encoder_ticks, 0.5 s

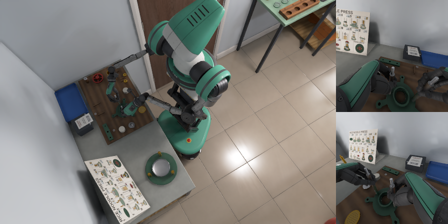R joints -10 29 13 90 81 -63 -17, 404 -301 116, -6 66 -75, 99 10 1, 0, tips 16 43 124, 21 50 124, 3 60 125, -14 55 122, -28 54 109. L joints 24 -3 -69 78 -23 -57 117, 421 -214 117, 24 -61 -75, -93 -36 1, 0, tips 17 -42 123, 22 -51 124, 4 -61 124, -13 -53 121, -27 -54 109. Torso joints 439. Base. Camera 538 545 1609, -21 -33 -92, -76 65 -5
1939,2383,2200,3075,2966,1329,1856,0,16,43,124,21,50,124,3,60,125,-14,55,122,-28,54,109,2322,2009,1262,2930,1785,1396,3379,0,17,-42,123,22,-51,124,4,-61,124,-13,-53,121,-27,-54,109,439,0,0,2048

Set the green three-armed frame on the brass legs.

1931,2391,2201,3128,2948,1324,1919,0,22,88,92,19,29,112,5,44,118,-11,42,116,-28,54,109,2358,2052,1239,2998,1834,1358,3388,1,22,-86,92,19,-26,110,5,-47,118,-11,-45,118,-28,-54,109,439,0,0,2048
